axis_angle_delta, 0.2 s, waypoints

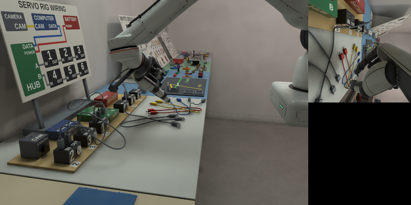R 574 21 92, -65 -39 -65, 53 -85 -1, 3, tips 30 46 177, 30 88 178, 8 53 98, -14 52 85, -30 52 79. Base. Camera 393 976 344, 22 -94 -28, -97 -23 1

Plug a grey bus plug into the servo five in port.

position: 0.0 0.1 -2.0; rotation: -0.16 0.11 -0.98 4.1; gripper: 0.3; thumb: 0.0 0.0 0.0; index: 0.0 -0.1 0.0; ring: 0.0 -0.1 0.1; little: 0.1 0.0 0.0
base: 0.0 0.0 0.0
